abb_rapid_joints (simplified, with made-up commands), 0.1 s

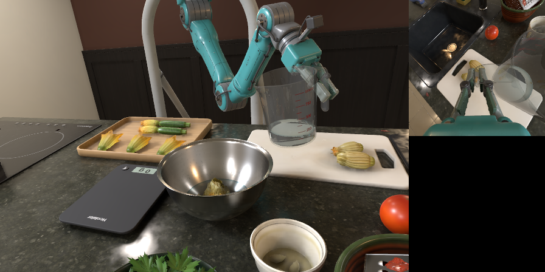R joints -39 42 95 5 -89 4, 914 517 1066, 52 53 -66, 63 -76 -11, 8. Camera 1556 469 1243, -86 -33 -40, -32 94 -10
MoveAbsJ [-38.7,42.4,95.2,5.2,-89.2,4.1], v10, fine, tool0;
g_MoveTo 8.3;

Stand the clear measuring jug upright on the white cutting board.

MoveAbsJ [-41.9,37.9,99.5,-1.1,-89.2,2.1], v300, fine, tool0;
g_MoveTo 0.5;
